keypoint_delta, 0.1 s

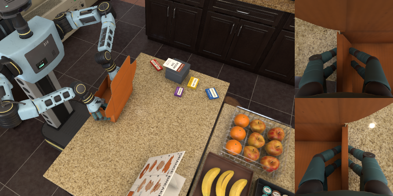R -225 984 613, 52 82 -23, -34 -4 -94, 3, tips 19 -10 129, 19 10 130, -19 9 128, -19 -11 127. L -143 977 824, 45 88 -15, -37 2 -93, 17, tips 19 18 130, 19 -15 130, -19 -15 128, -19 25 129. Base. Camera 1883, -1 80 60, 100 1 0

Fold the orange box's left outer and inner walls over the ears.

R498510501504495491507495500t500515493i500475487m500486493r500512495 L503505502504500516493501489t500485494i500520491m500511495r500482494 B500500500
